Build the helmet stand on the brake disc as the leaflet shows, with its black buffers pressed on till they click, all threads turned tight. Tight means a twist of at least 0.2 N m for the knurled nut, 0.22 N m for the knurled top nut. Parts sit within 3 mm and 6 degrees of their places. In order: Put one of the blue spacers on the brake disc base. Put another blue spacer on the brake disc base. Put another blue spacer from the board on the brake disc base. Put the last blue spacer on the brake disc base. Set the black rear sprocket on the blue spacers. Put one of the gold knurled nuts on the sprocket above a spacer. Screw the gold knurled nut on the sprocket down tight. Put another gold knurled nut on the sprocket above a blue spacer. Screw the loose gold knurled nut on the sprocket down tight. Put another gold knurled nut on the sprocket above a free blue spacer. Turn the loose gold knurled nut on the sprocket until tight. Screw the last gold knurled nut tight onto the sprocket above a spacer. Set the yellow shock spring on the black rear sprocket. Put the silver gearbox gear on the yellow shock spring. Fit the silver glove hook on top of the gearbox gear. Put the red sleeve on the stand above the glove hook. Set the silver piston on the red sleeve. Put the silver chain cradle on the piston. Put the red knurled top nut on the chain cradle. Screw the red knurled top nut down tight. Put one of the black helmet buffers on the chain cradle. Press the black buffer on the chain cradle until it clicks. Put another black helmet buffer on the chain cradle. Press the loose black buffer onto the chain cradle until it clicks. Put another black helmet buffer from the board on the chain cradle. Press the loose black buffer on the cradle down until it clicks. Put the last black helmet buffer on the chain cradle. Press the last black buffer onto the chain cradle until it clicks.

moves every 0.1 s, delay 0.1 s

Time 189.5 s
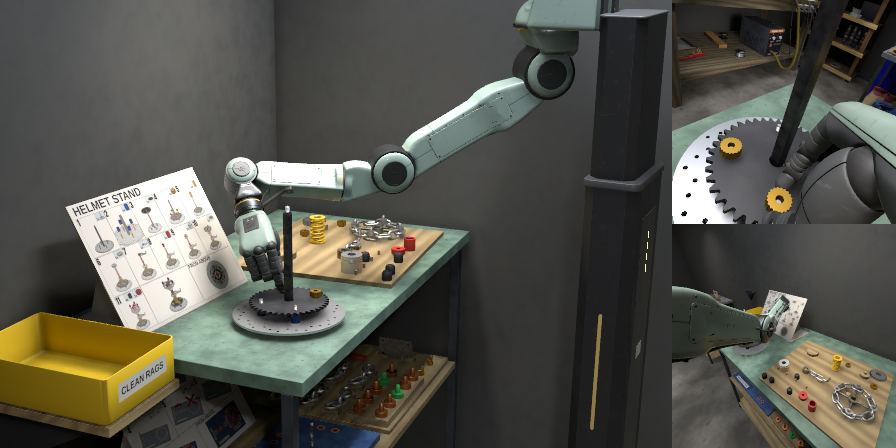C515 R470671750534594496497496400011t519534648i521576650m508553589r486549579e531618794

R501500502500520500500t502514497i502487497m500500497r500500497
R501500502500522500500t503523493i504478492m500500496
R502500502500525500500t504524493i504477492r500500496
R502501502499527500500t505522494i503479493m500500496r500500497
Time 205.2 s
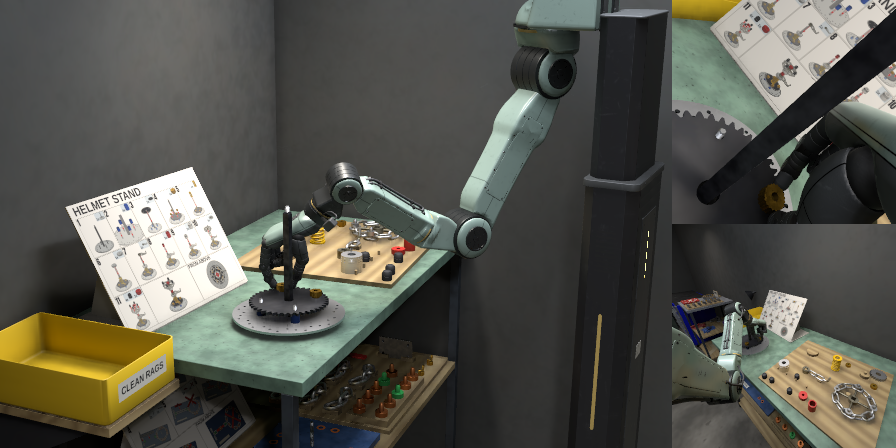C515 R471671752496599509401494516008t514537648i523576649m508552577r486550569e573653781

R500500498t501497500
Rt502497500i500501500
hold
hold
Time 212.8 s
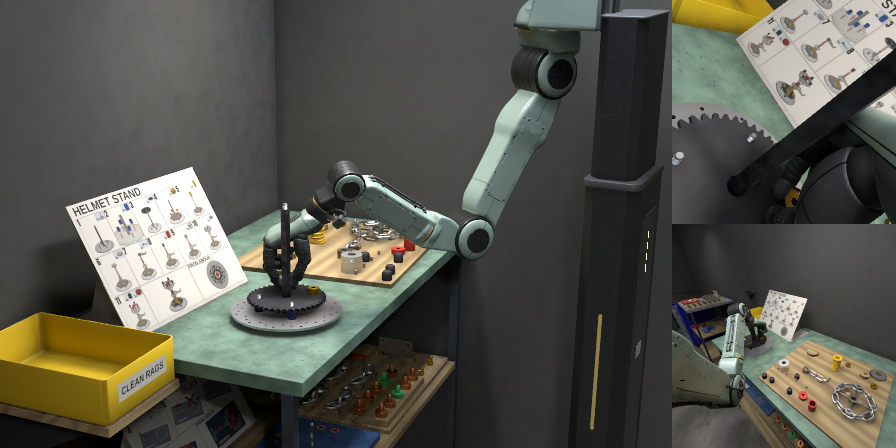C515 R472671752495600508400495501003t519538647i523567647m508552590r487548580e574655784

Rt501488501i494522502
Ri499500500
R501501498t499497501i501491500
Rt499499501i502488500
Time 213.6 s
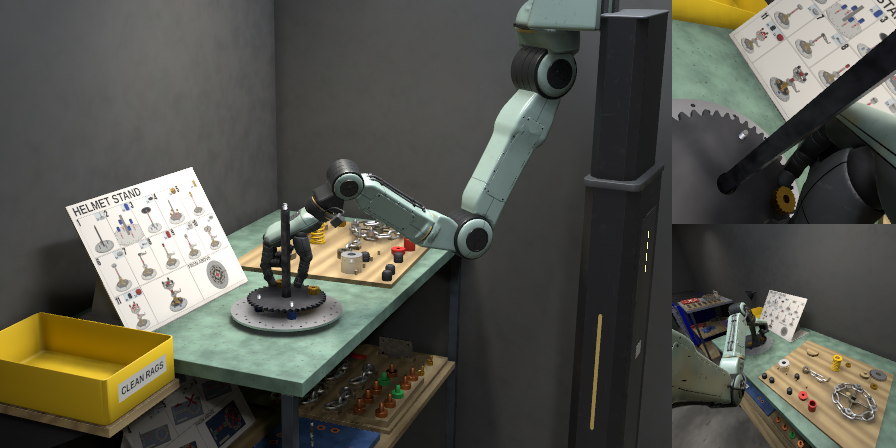C515 R471671754496600509400495502022t519526649i520582651m508552589r487548580e574654785

R500489501t501502500
R499487504t501503500
R498490506
R497498506t500502500
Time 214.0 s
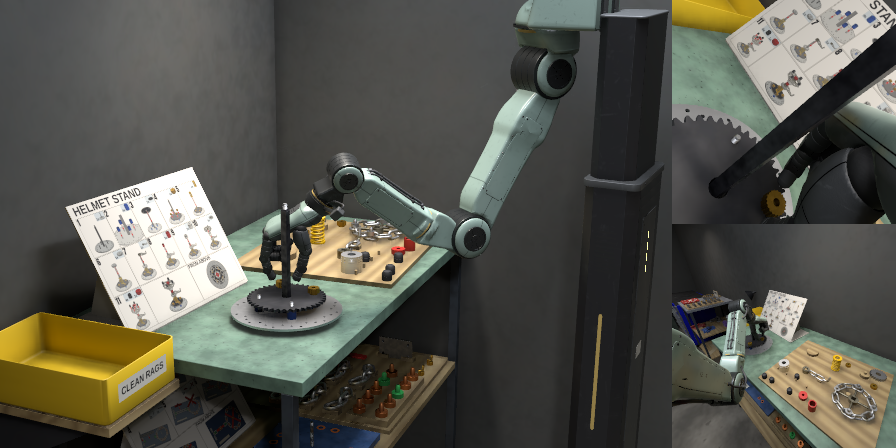C515 R471667755495599509400495502019t520529649i520582650m508552590r487548580e573654784

R497507505
R498513504
R500513502
R501508500
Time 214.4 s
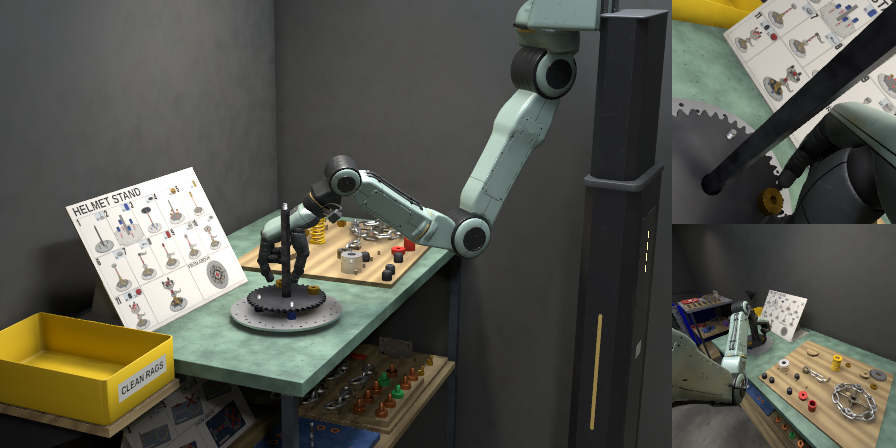C515 R470670757495600509400495502018t520530649i520582650m508552590r487548580e573654785

hold
R500502500
hold
R499500502
R500489510501498500500
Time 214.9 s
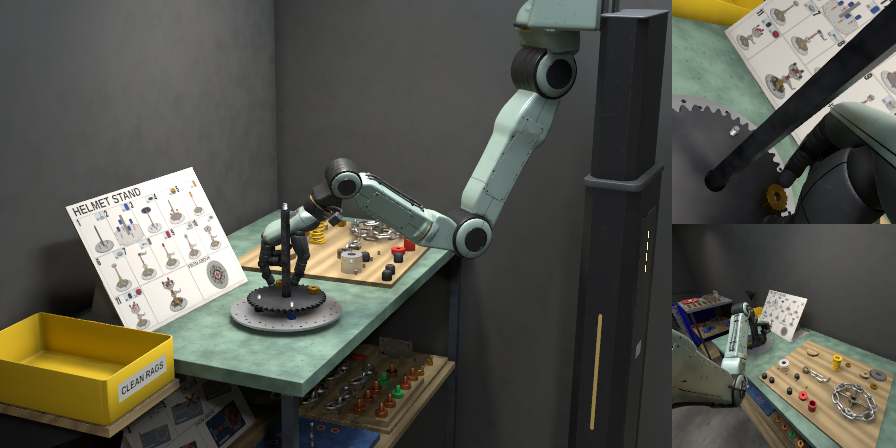C515 R470671757495600509400495502018t519530649i520582650m508552590r487548580e574655786

R500478521502496500500t500499500i500501500
R500478535502494500500
R499485548503492500500
R499492554503492500500
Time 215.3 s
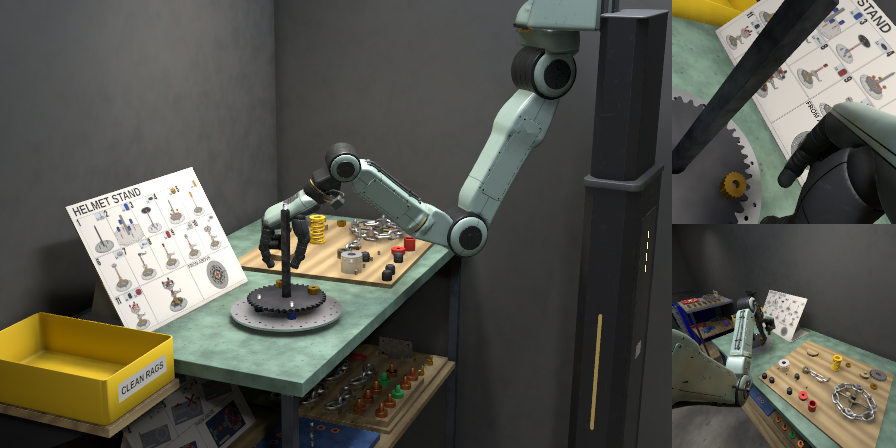C515 R470664769495599511400495495019t519530649i520582650m508552590r487548580e572654789

R499496555503492500500
R500498555503492500500
R500497554503492500500
R500497554503492500500
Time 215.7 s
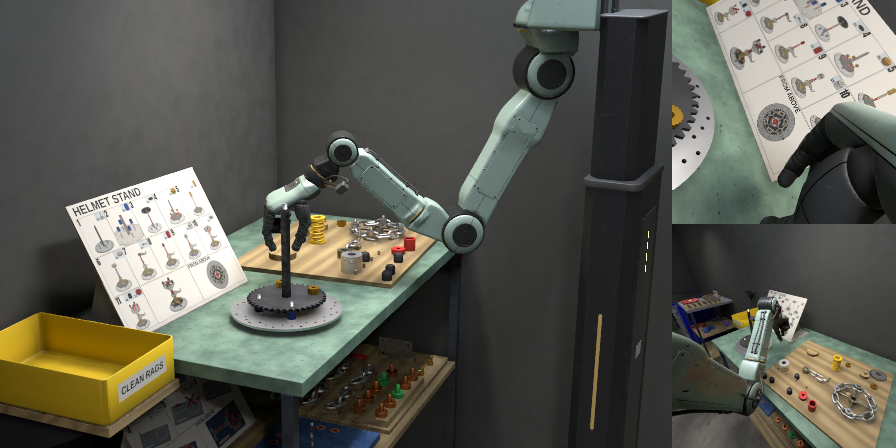C515 R470662793493599515402495482019t519529649i520583650m508552590r487548580e572656799

R499497554503493500500
R499496554503493500500
R500496554503493500500
R500497555503493501500
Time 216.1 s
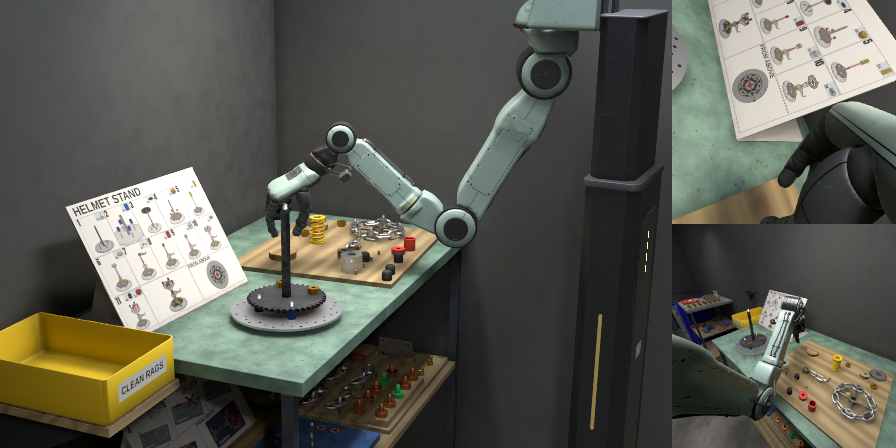C515 R469660817490598518405496470019t519529649i520583650m508552590r487548580e571655809

R500498555503493501500
R500498554503493501500
R501499554503493501500
R502500554503493502500
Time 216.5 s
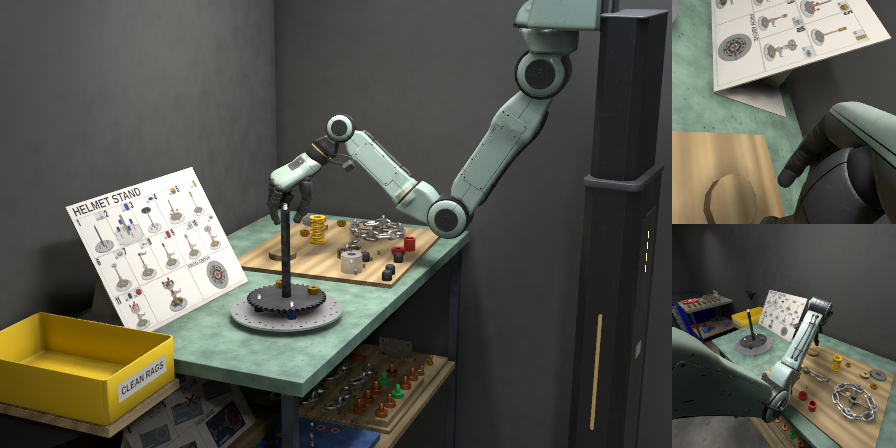C515 R469659841487597521409496460019t519529649i520583650m508552590r487548580e569653820

R504502554503492502500
R507506554504492502500
R511511552504493502500
R516518547503493502500
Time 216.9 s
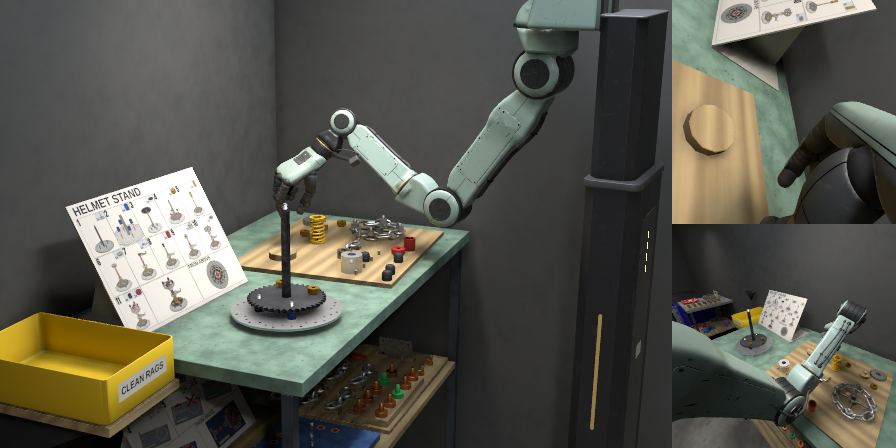C515 R471661865481595523414496449019t519529649i520583650m508552590r487548580e569650832

R519523541503494502500
R517527530503496501500
R512526518502497500500
R506516507
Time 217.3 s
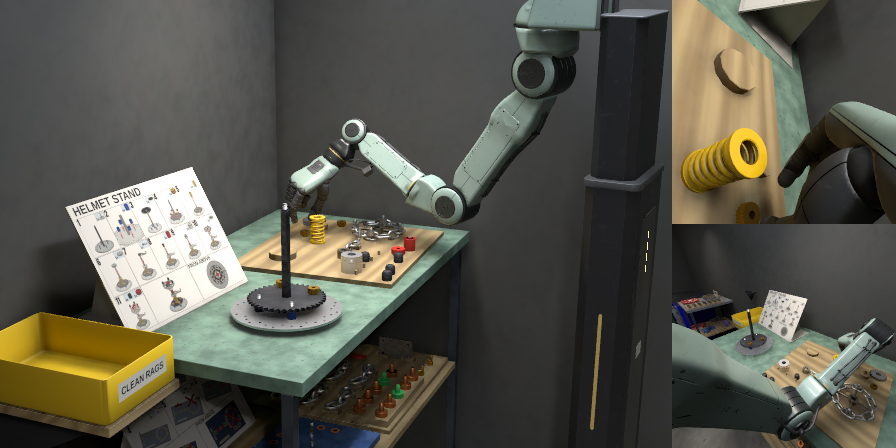C515 R478671881477594525419496442019t519529649i520583650m508552590r487548580e574650839

hold
hold
hold
R499506500
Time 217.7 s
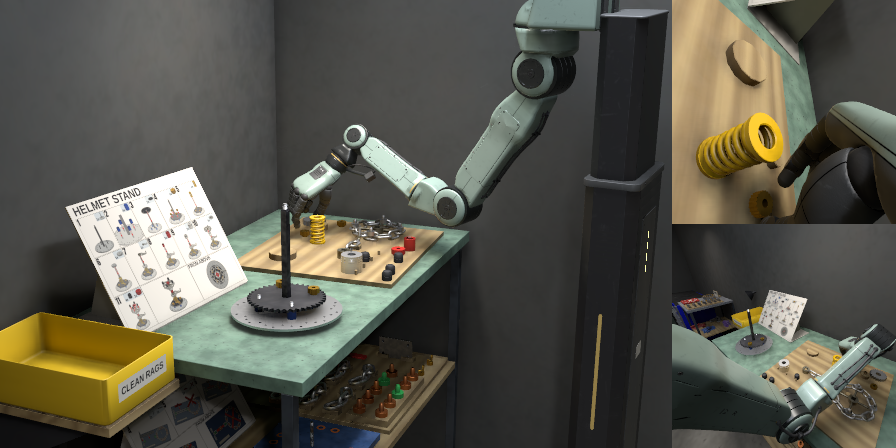C515 R479674882477594525419496441019t519529649i520583650m508552590r487548580e576651839

R499513500t500502500i500499500
R499514500t500505500i500496500
R500510500t500505500
R500505500t500505500i500496500
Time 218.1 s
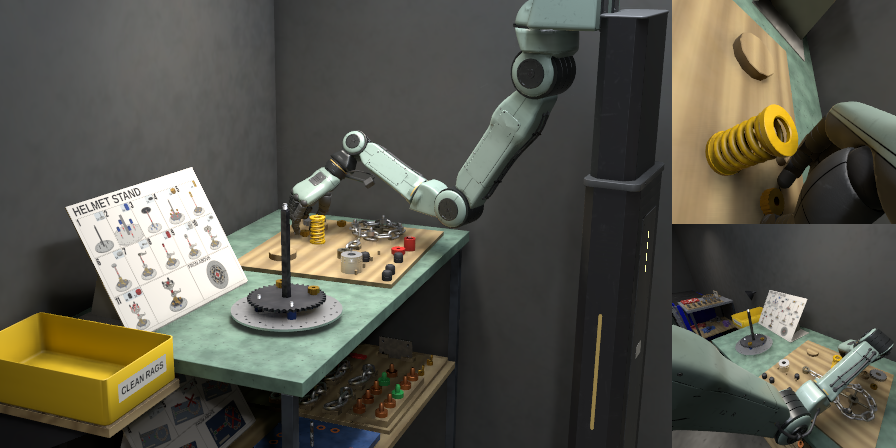C515 R479679882477594525419496441015t519532649i520581650m508552589r487548580e576652838

Rt500504500i500496500
R500501500t501500500i500499500
Rt501505499i501495499m500500499r500500499
R500499500t501511497i501489497m500500496r500500496
R500487500t502517495i503484495
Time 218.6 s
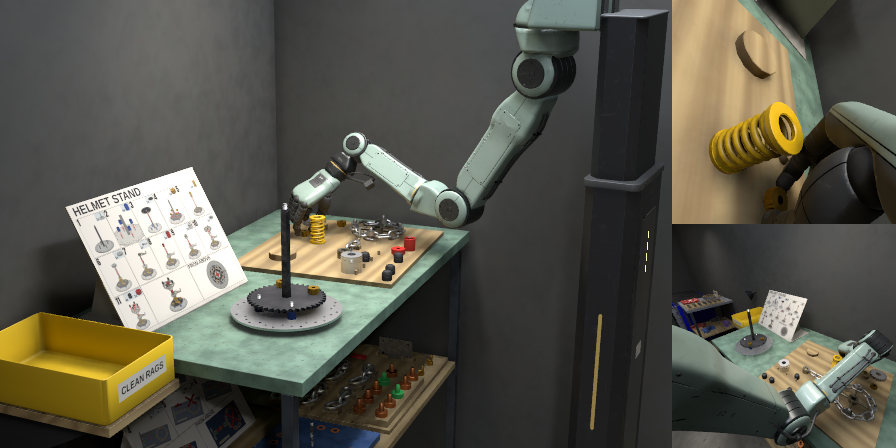C515 R479679882477594525419496441011t519535649i521577650m508552589r487548580e577652838

R500472498t501514496i502487496m500500496r500500496
R501461489500498501500t501512497i502488497m500500496r500500497
R502458478500497501500t501506499i501494499m500500496r500500497
R502463466500496500500t501508498i501492498m500500496r500500497
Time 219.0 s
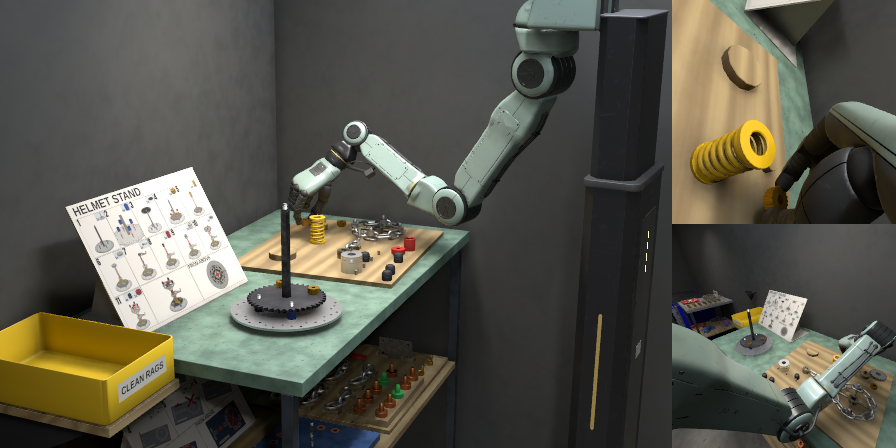C515 R479669880476594525420496440008t519537648i521576650m508553584r487549575e575651839

R503471457500494500500t501511497i501490497m500500496r500501497
R504479451500493500500t501513497i501488497m500500496r500501497
R504485449500493501500t502514496i502486496m500500497r500501497
R505489448500492501500t502516495i502485495m500501497r500501497
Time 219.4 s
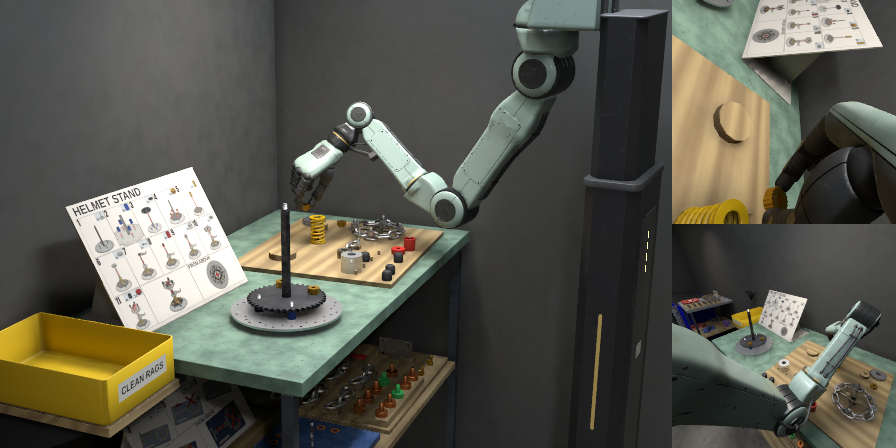C515 R480656863473593524425496434008t519537648i521576650m508553579r487549571e573652834

R506493447500492500500t502516495i503484495
R505495447499492501500r500501498
R505498447499491501500r500502499
R506499447500491501500
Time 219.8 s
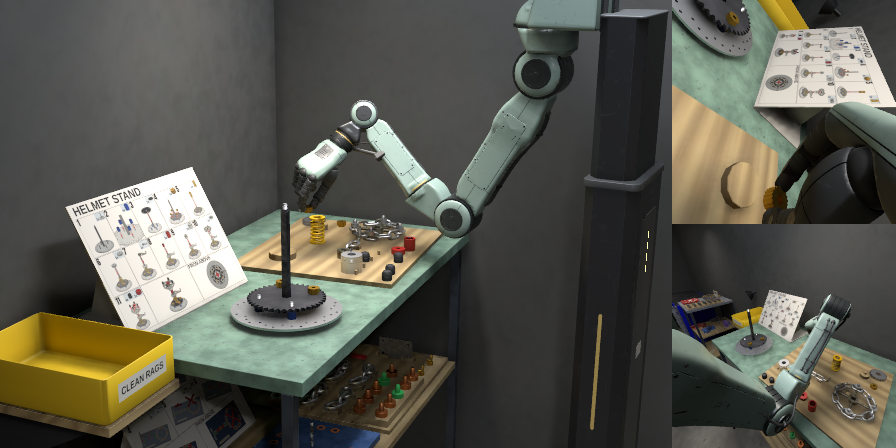C515 R483652840469593521433495426008t519537648i521576650m508554576r487550568e575655825

R506501448500491500500
R506502448500491500500
R507503447499492501500
R507503447499492501500
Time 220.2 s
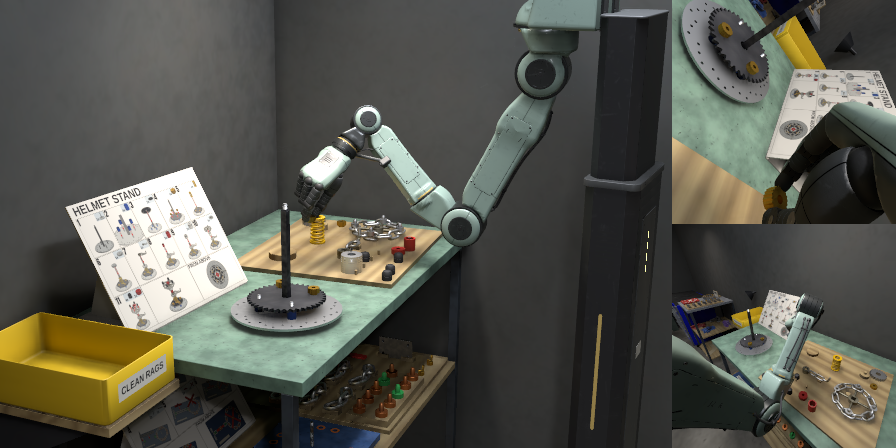C515 R485652817466592518444495417008t519537648i522576650m508554576r487552567e578658816

R508504448500492501500t502514496i501486496
R507504448501493501500t502516495i502484495
R507504448501493501500t502514496i502486496
R507504448501493501500t502516495i502484495
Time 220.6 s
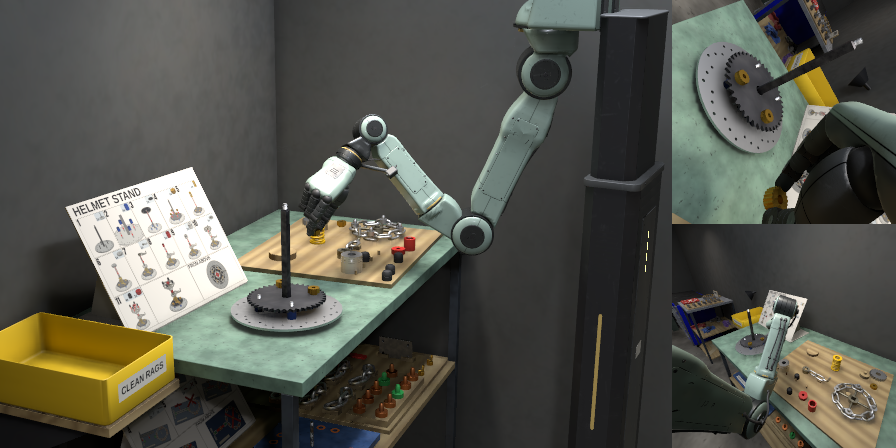C515 R488654793463592515453495412008t520537648i521576650m508554576r487552567e581660808

R507504448501494500500i502484495
R506504447501494500500t502514496i502485495
R504504447501494500500t502516496i503484495
R502504448500494500500
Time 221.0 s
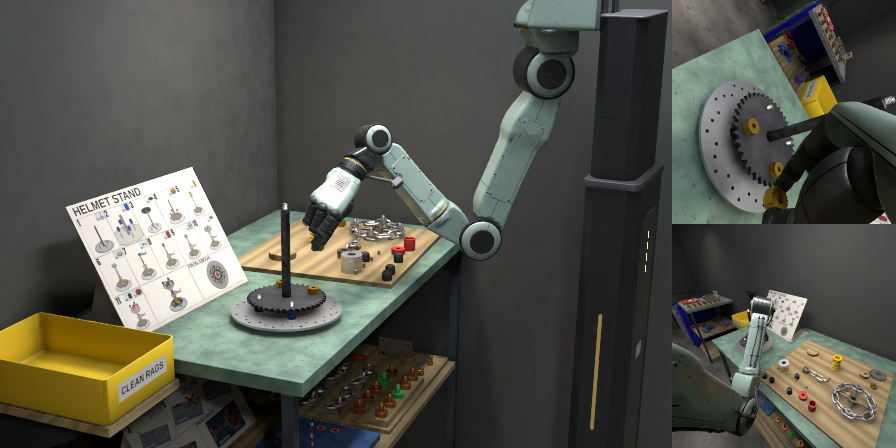C515 R491655770461591514462498408008t520537648i521576650m508554576r487552567e583660800

R498504448500494500500t502516495
R492505449500493499500
R486506451499492498500
R477508455497492497500
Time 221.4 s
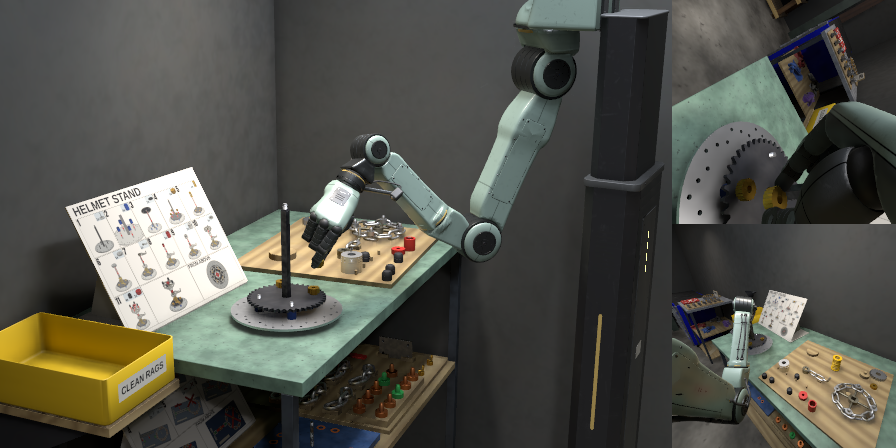C515 R490658747461591512471500404008t520537648i522576650m508554576r487552567e580658792

R472510460496492496500
R475514472497493496500
R481517484497495498500
R489511493
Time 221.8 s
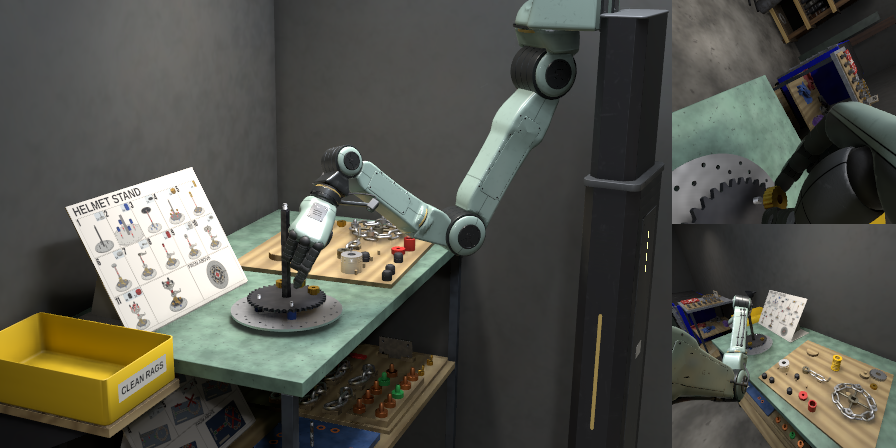C515 R480663729466594505482499402008t520537648i522576650m508554576r487552567e569652785

R496503500
hold
R500500501t502511497i501489497
R500501500t501507498i500493498m500501499
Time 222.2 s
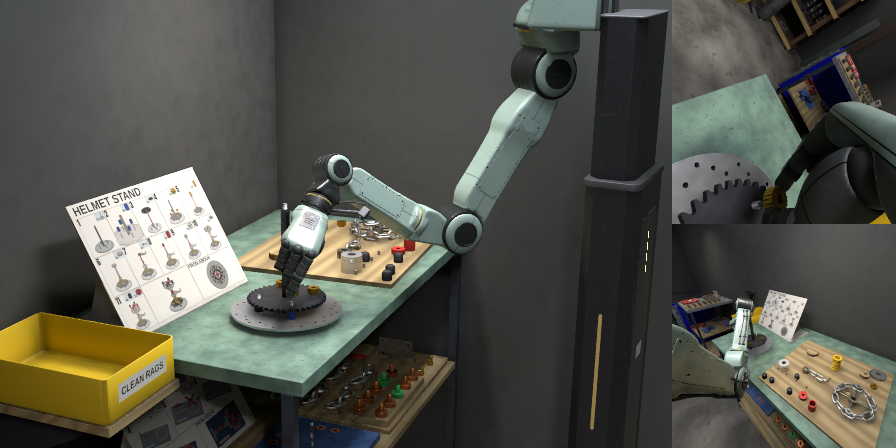C515 R478666727466594503483497401008t520537648i522576650m508554576r487552567e568651785

R499504501i500492498
R499508501t501508498
R499509501t501509498i501491498
R500508500500502500500
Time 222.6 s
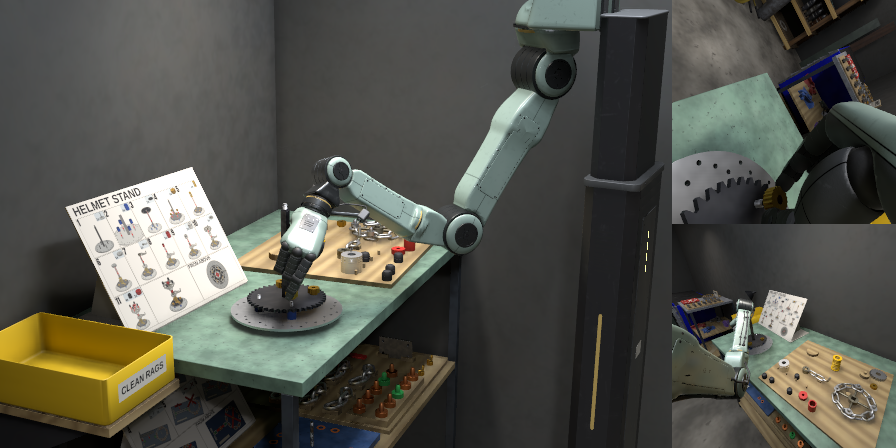C515 R477668727466594502483496401010t520537648i521576650m508555575r487552567e568652785

R500505499500515500500
R499502498500529500500
R499500498501536500500
R499500498501537500500
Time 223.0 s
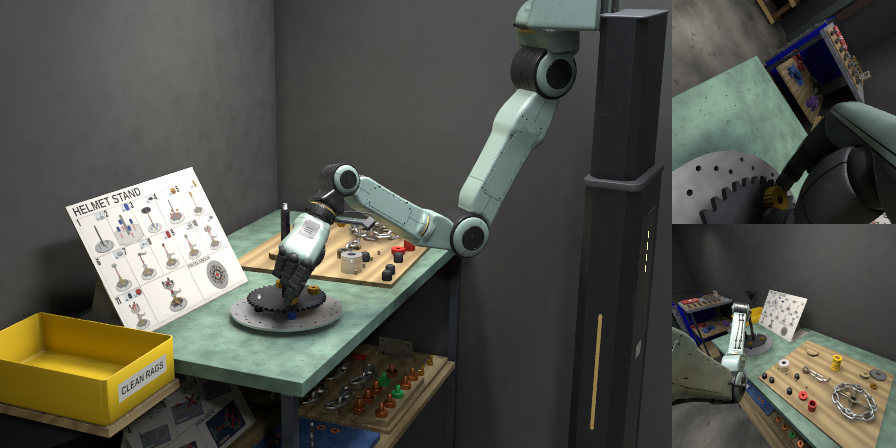C515 R477670727468594510462496408010t520537648i521576650m508555575r487552567e573654784

R498501498500537501500t501509498i502490497
R498500499500537501500t501511497i502489496
R498500499501537500500t501514496i502487496
R498501499501537500500t501518495i502483495m500499501
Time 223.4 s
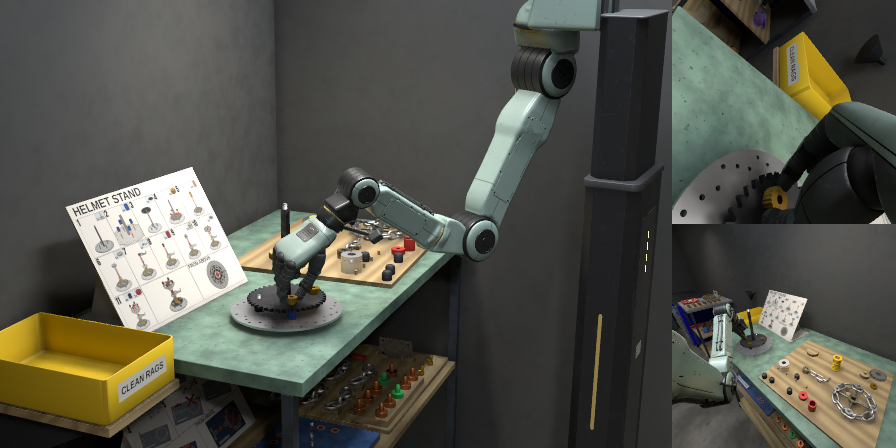C515 R477670727478594525418497442010t520537648i521576650m508555575r487552567e576653776

R498500500501538500500t502521493i503479493
R497500500501540500500t503523493i504478493
R497500501500540501500t503523492i504477492
R497500501501537501500i503478492
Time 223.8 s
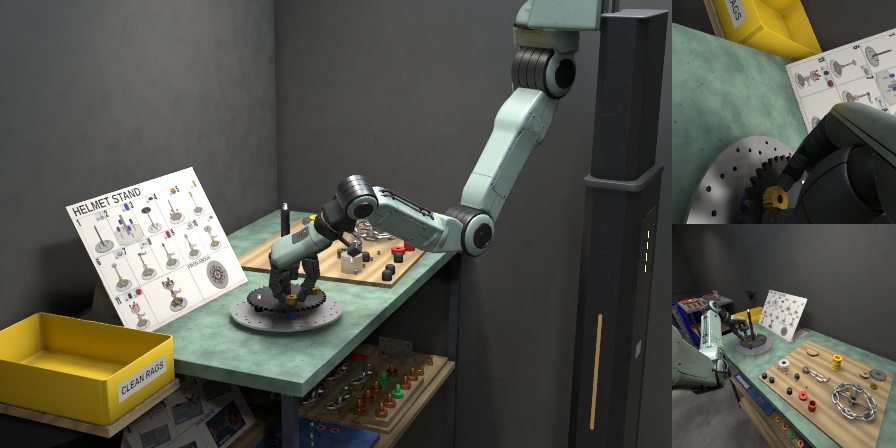C515 R477670727497594534400498497008t520537648i521575650m508554576r487552567e570646765

R497500501501534500500t502521493i502480493
R497500502500531500500
R498500502500528500500t502520494i503481494
R498500502500525500500t502520494i503482494
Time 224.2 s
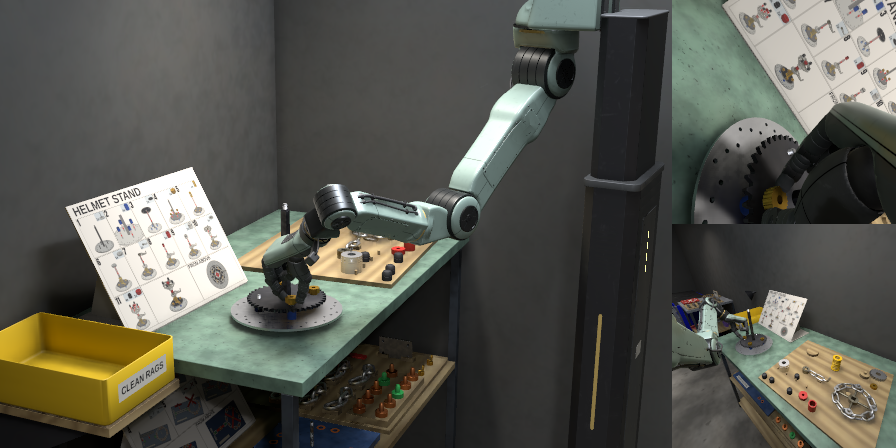C515 R476670727514594531412497548008t520537648i521575650m508554576r487552567e561633754

R499500502500516500500
Rt502519494i503483494
hold
hold
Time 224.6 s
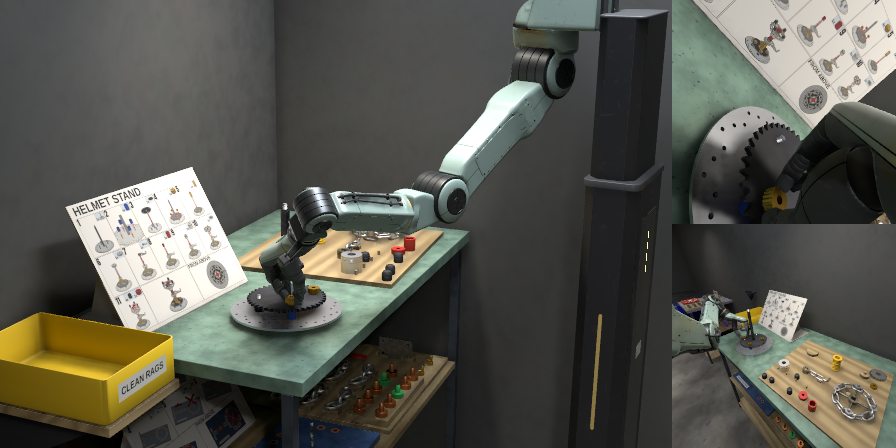C515 R476670727521594528427496568009t520537648i521575650m508554576r487552567e555623750

R500500500499501500500t501510498i501492498
Rt499500500i499500500
R500500500500491499500t500499500i500501500
R501501499501478499500
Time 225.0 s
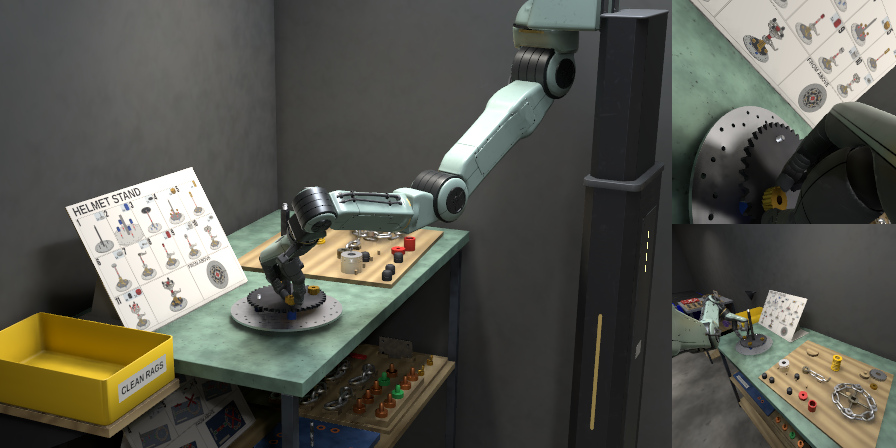C515 R476670727521594527428497569010t519536649i521575650m508554576r487552567e554623750

R502501499501471500500t500500499i500501500
R503501499501467500500i500501500
R503501499501464500500t500499500i500501500
R503501499501462500500
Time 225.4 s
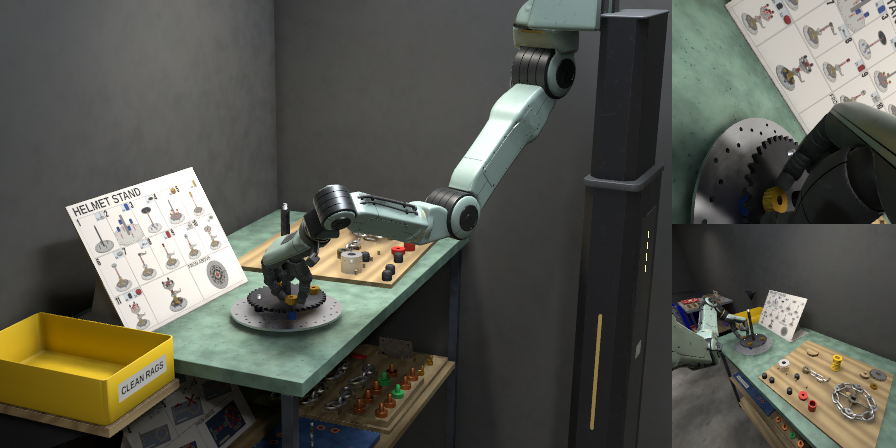C515 R476670727510593535407497535013t520534648i521577650m508554576r487552567e563636756

R503501500501462500500
R503501501501461500500
R503501501501461500500
R503500501501462501500m500500501r500499501
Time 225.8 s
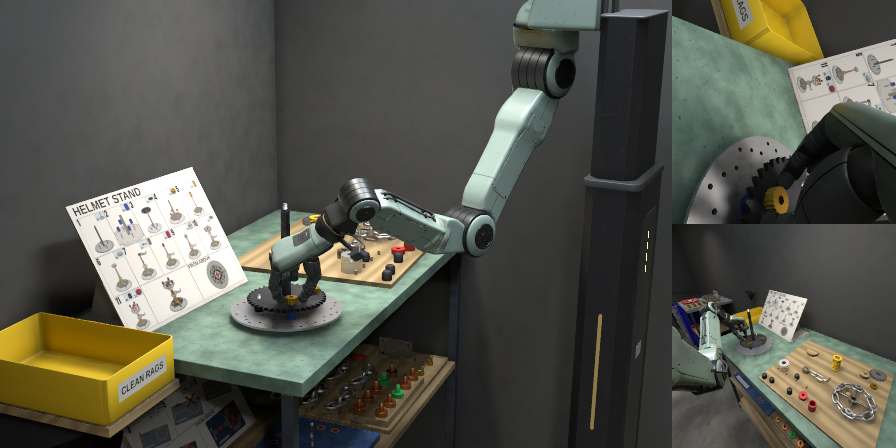C515 R477670727489592536403497478014t520533649i521578650m508554576r487552567e573649768

R503500501500463501500
R502501502500464500500m500499502r500499502
R501501503500465500500r500500501
R501501502500465500500m500499504r500499503
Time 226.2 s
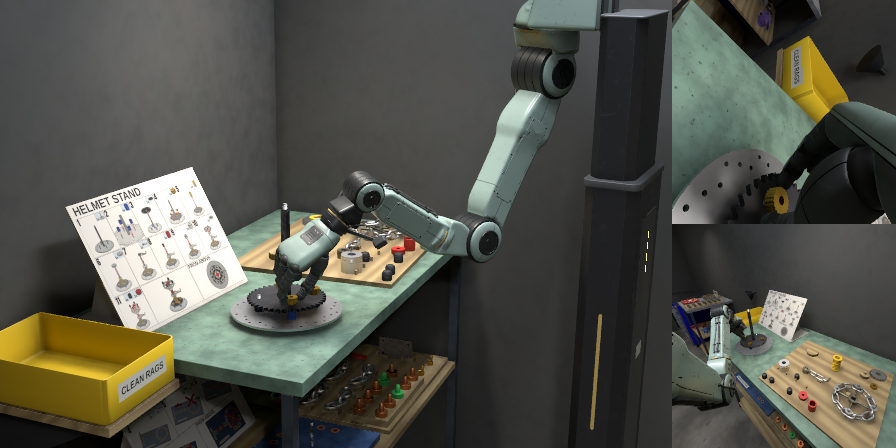C515 R477670727469592526430497429014t520533649i521578650m508553577r487551569e578655778

R502501502500465500500i500501500m500500506r500498505
R501501503500465500500i499501500m500500507r500499506
R500501504499465500500m500500506r500499506
R500501503499467500500t500502500i500499500m499500506r500499506
